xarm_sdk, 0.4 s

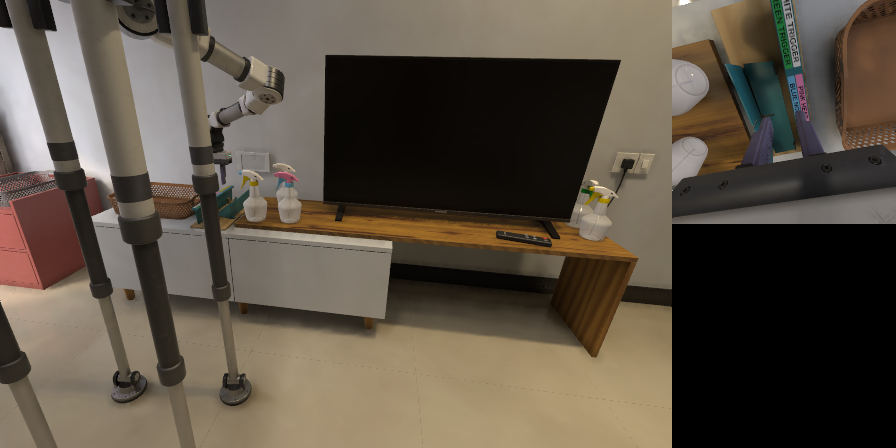R 660 3 551, 1 0 -100, 12 99 0, 30. Base. Camera -640 -459 905, 93 -1 -38, 0 -100 3
arm.set_servo_cartesian([660.3, 3.5, 551.4, 179.9, 0.6, 173.0])
arm.set_gripper_position(232)
base.move(0.0, 0.0, 0.0)

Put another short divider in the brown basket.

arm.set_servo_cartesian([627.2, -60.0, 540.5, 180.0, 0.4, 174.4])
